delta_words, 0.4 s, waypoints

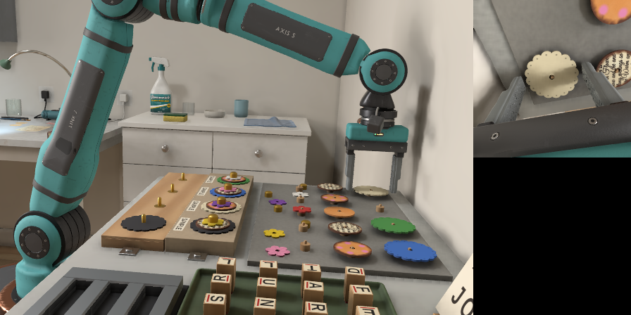R 277 234 887, 0 100 0, -99 0 11, 75. Camera 264, 1 21 98, 100 -3 0

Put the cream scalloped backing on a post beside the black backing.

R down 2 tipaway 0 close 12
